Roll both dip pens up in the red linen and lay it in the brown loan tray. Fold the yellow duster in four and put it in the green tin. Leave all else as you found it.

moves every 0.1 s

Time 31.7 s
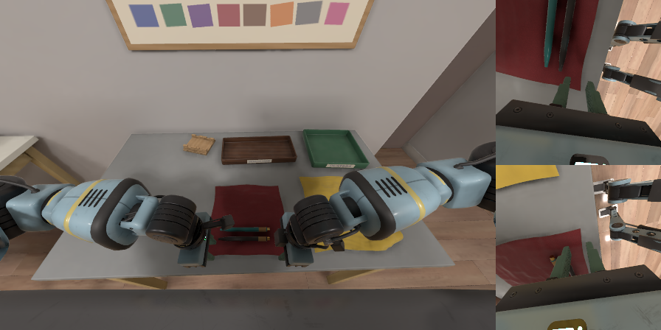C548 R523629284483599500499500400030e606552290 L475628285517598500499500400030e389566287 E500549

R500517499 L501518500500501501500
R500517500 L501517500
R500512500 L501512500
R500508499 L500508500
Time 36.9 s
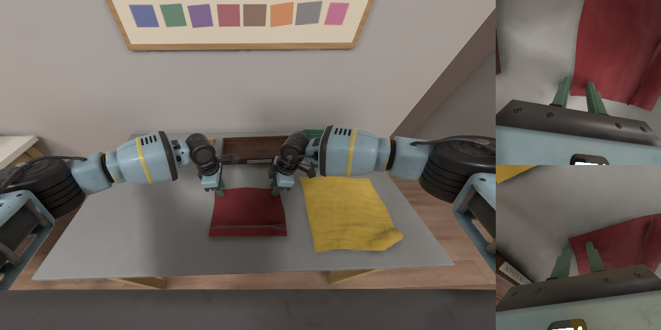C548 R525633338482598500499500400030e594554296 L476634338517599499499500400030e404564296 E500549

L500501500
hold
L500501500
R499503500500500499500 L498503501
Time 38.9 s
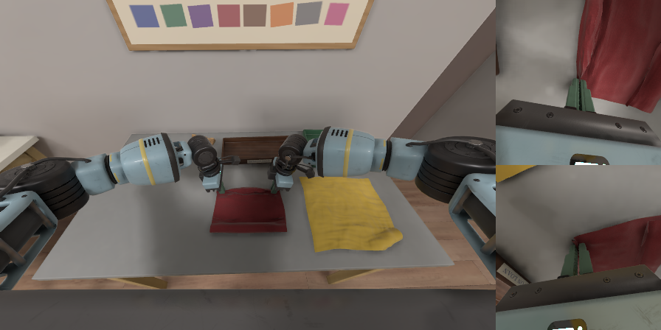C548 R525635339484599500500500400006e593555297 L477636339516599501500501400002e406565296 E500549

hold
hold
hold
R502498498 L501497498499500500500
R502491496498500500500 L501490496497500500500
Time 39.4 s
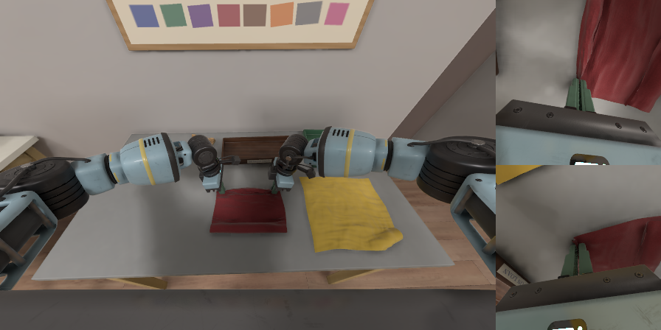C548 R526634338484599499500499400005e594554296 L477635338516599499500499400002e406565296 E500549

R500480490496500500500 L500479490495500500500
R499473481494501500500 L500473481494500500500
R500471471493501500500 L499472471493500500500
R501474463492500500500 L500474462492501500500
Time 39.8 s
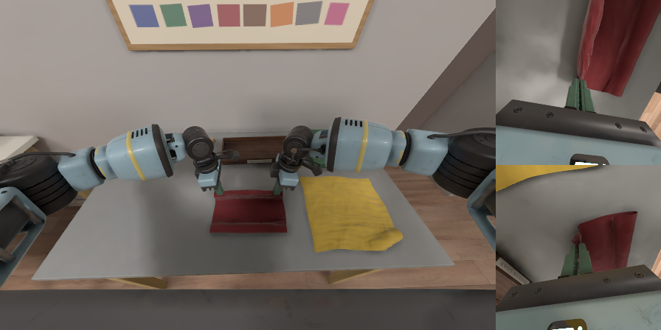C548 R525623328484598491499491400005e597549295 L477624329516598491500490400002e402561296 E500549

R500479457492500500500 L500479456492501500500e485491495
R500486454493500500500 L500486454493500500500
R500492451493500500500e513494494 L499492452493500500500
R500496451493500500500 L499497450493500500500
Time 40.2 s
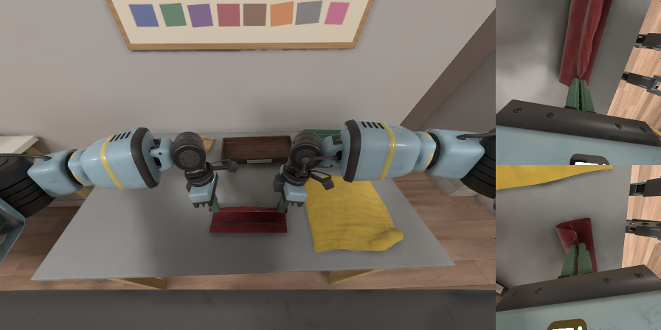C548 R525617308484597481499481402005e604546292 L476618308516597481499481402002e396559293 E500549

R500502452493500499500 L500503451493500500500
R500509452493500500500 L500509452493501500500
R501516454493500500500 L500516455492501500500e495511493
R501521458492500500500 L500521459492500500500
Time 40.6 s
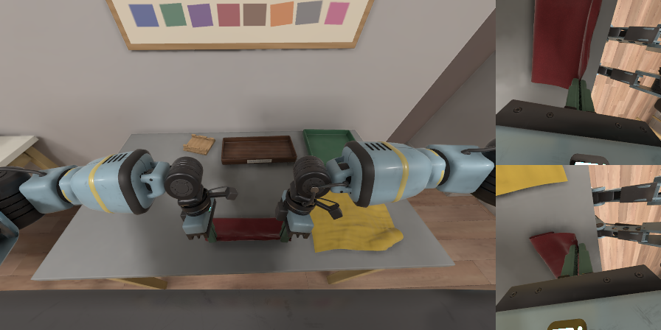C548 R525620290484595473499472404005e607549290 L476621290516595472499472404002e392563290 E500549

R500525468492500500500 L500525467492500500500
R500527476493500500500 L500527477493500500500
R500522486495500500500 L500522487495500500500
R500515494497500500500 L500514494497501500500
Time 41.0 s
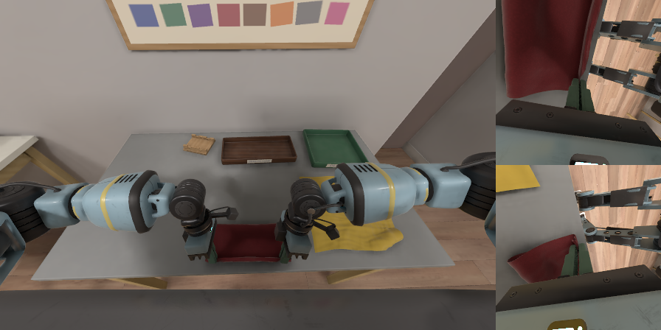C548 R525632279484591463499462407005e606557289 L476633279516591462499462408002e392570287 E500549

R500507498 L500507498498501500500
hold
hold
hold
R500500500499500500525 L500500499500500500528
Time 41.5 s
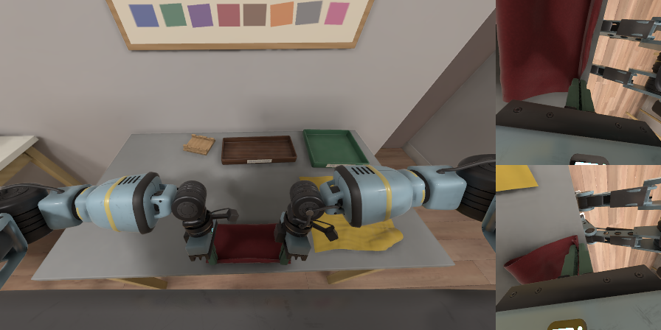C548 R525633278484591462499462408005e606558289 L476634279516591461498461408002e392571287 E500549

R500500499 L500499498
R500498496e500496501 L500498496
R500496494501500500500 L499495494
R497488493502496500500 L492488494502500501500
